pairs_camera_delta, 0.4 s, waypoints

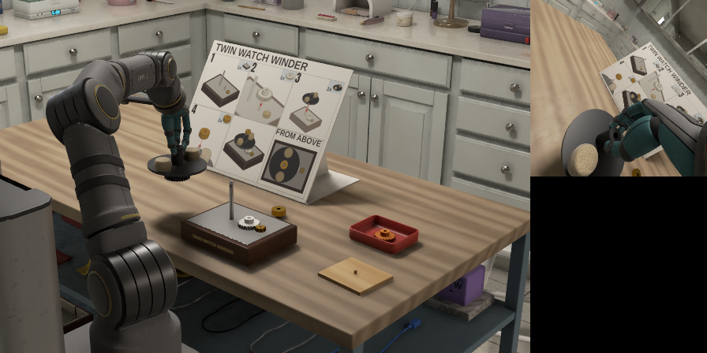R -176 -59 1735, 0 93 37, 33 -35 88, 16, tips 12 24 104, 21 52 105, 5 53 105. Base. Camera 732, 0 -93 -37

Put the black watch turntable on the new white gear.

position x=+50 y=-42 z=-71 rotation rx=+0.1 ry=+1.1 rz=+0.4 grip=-15 thumb thumb_x=+2 thumb_y=+20 thumb_z=-7 index index_x=-3 index_y=-10 index_z=-4 middle middle_x=+0 middle_y=-10 middle_z=-4 | base forward=+0 left=+0 turn_left=+0.0
